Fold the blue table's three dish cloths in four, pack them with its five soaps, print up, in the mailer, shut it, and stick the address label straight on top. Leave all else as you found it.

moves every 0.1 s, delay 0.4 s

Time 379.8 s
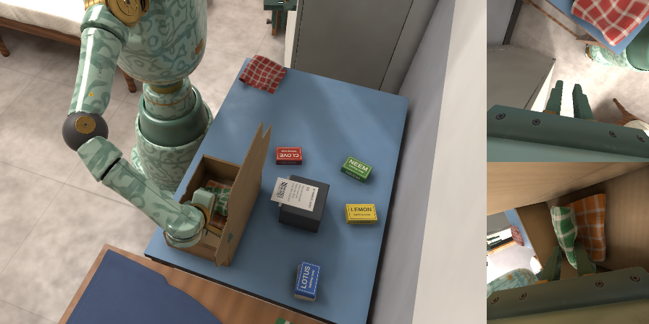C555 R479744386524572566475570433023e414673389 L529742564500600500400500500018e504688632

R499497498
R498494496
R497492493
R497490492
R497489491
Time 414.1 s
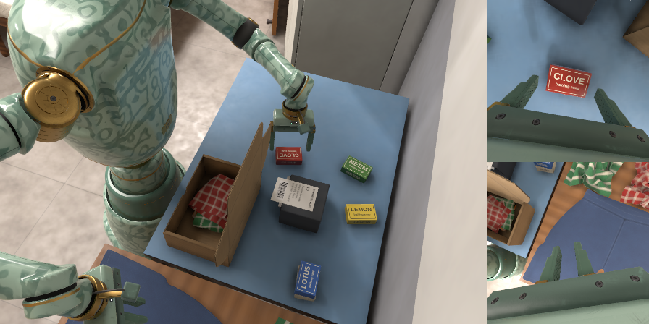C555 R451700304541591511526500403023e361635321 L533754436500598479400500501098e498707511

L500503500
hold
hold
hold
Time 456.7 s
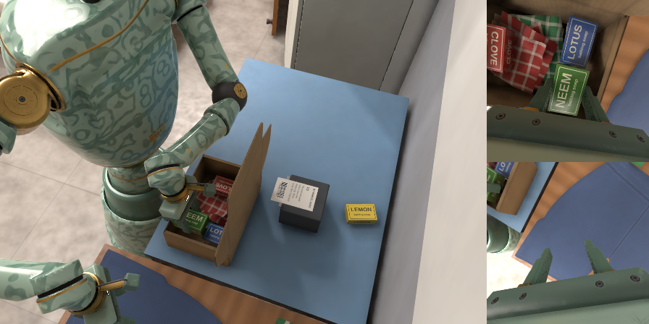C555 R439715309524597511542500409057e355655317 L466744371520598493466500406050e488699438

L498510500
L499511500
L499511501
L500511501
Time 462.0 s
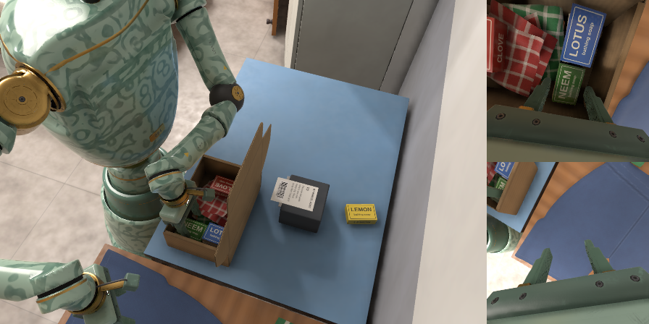C555 R439715309524597511542500409057e355655317 L465749372520598492466500406058e487702440

L519492539501511500500e536491532
L519497541501512501500e534493537
L520498542501512501500e527499542
L520499542500511500500e520503546
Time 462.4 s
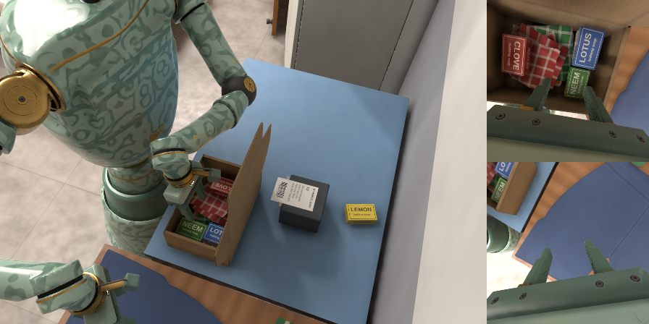C555 R439715309524596511542500409057e355655317 L469737379519598492461500408058e496698444

L520500542500510499500e516503548
L521500542500510499500e513503550
L521500542500509499500e509502552
L521501542500508499500e505501554
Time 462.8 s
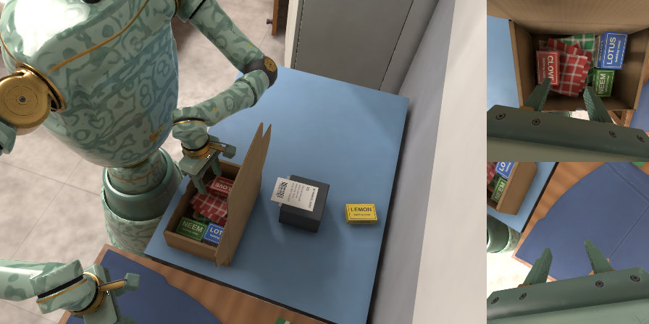C555 R439715309524596511542500409057e355655317 L478734396517598488446499416058e510696460

L521501541500508499500e501498556
L523501540500508499500e498495558
L525501537499508499500
L528502534499508499500e491490556
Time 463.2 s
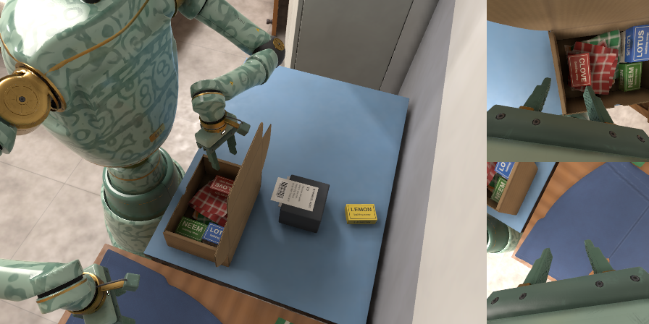C555 R439715309524596511542500409057e355655317 L487734414516597485434499425058e515698482

L532502532499508499500e489486552
L534502531499508498500
L534502529499508498500
L536502522498507499500
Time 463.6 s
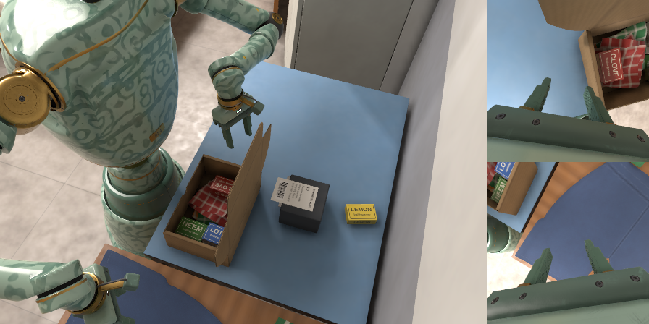C555 R439715309524596511542500409057e355655317 L499734433515597481424499435058e514695513

L539503514498506499500
L541504505498506499500
L543505498498506498500
L545505494498505498500
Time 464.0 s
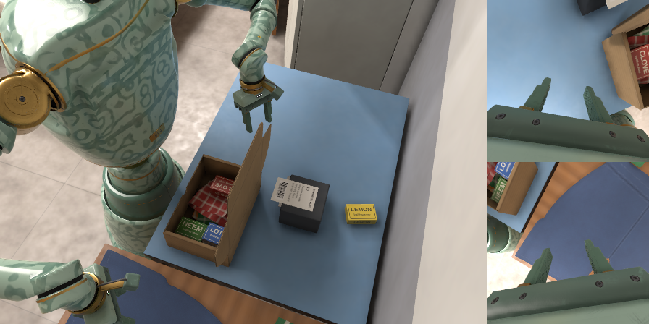C555 R439715309524596511542500409057e355655317 L512735445515596478418500443058e510687529

L545505493497505499500
L544505492497505499500
L545505492497505498500
L545505492497505498500
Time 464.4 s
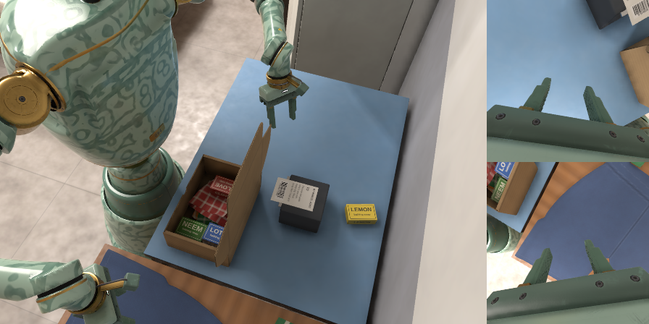C555 R439715309524597511542500409057e355655317 L530737448514596474413499451058e510683533

L544505492497504498500
L544505492498504498500
L544505492498505498500
L544504492497505498500
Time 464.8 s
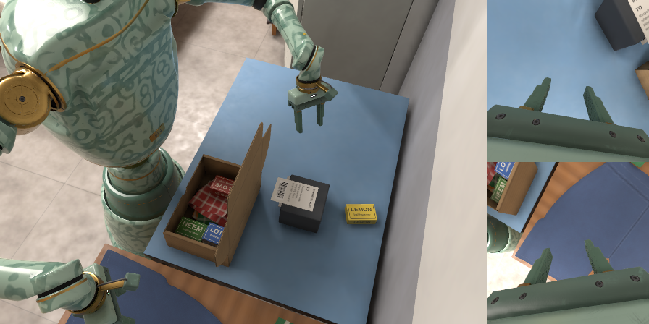C555 R439715309524597511542500409057e355655317 L552740444513594468409499459058e513686525

L542504492497505498500
L532503494
L521502495499502499500
L511501497
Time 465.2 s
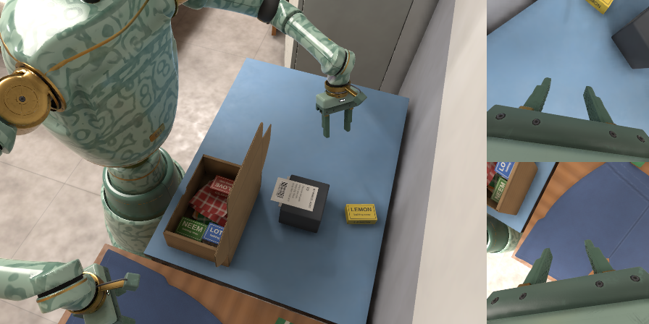C555 R439715309524597511542500409057e355655317 L569742442512593465407499464058e516688517

L503500498500501499500
hold
hold
hold
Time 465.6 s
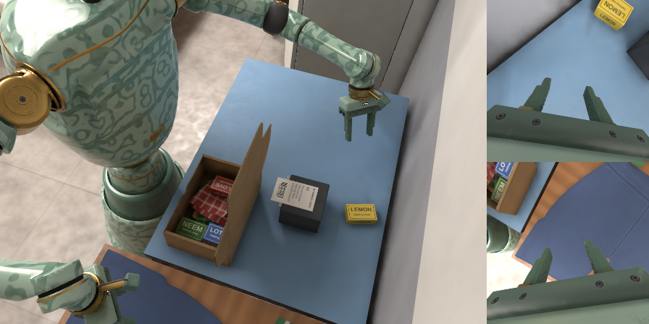C555 R439715309524597511542500409057e355655317 L585743439511591461405499470058e520688504

hold
B500500498
B500502487
B500506470
